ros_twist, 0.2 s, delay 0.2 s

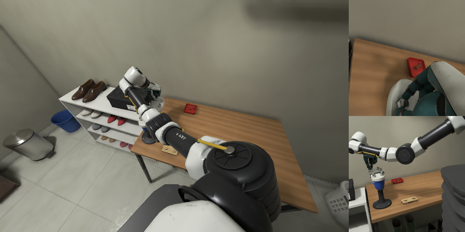R 583 -437 209, 1 1 -100, -12 -99 -1, 4, tips 15 33 124, 16 61 125, 7 44 64, -10 42 57, -22 41 52. Base. Head -47 45. Camera 57 -63 687, 47 -51 -72, -73 -68 1

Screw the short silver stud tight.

twist: {linear: {x: -0.001, y: -0.001, z: 0.000}, angular: {x: 0.01, y: -0.01, z: 1.54}}
gripper: {position: 0.010}
thumb: {thumb_x: 0.000, thumb_y: -0.006, thumb_z: 0.001}
index: {index_x: 0.000, index_y: 0.007, index_z: 0.000}
middle: {middle_x: 0.000, middle_y: 0.000, middle_z: 0.000}
ring: {ring_x: 0.000, ring_y: 0.000, ring_z: 0.000}
little: {little_x: 0.000, little_y: 0.000, little_z: 0.000}
cmd_vel: {linear: {x: 0.000, y: 0.000}, angular: {z: 0.00}}
head: {pan: 0.00, tilt: 0.00}
